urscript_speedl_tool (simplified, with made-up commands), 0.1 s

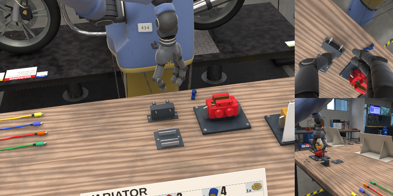R 34 900 1316, 1 100 0, 76 -1 65, 45, tips 0 -34 177, 15 33 178, -15 33 178. Camera 1034, -3 59 81, 100 6 0

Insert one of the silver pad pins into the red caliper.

speedl(in_tool([0.029, -0.022, 0.131, 0.03, -0.03, 0.35]), a=5)
rq_move(180)
set_thumb([0.000, 0.000, 0.000])
set_index([0.000, 0.000, 0.000])
set_middle([0.000, 0.000, 0.000])
